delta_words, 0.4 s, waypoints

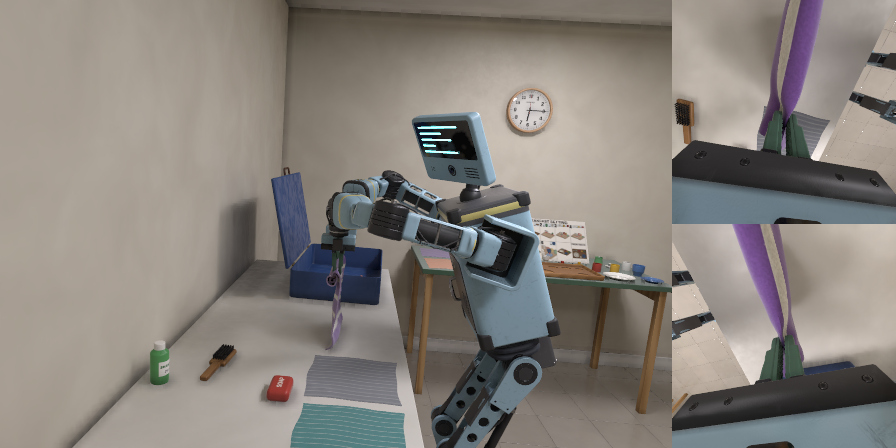R 38 400 1721, 0 100 0, -100 0 9, 5. L 29 401 1542, 1 100 1, 100 -1 -7, 7. Base. Camera 662, 1 16 99, 100 -6 0

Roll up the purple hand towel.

R right 47 down 53 near 5 tipleft 1 close 5 L right 47 down 53 near 4 tipleft 1 close 7 B500500500
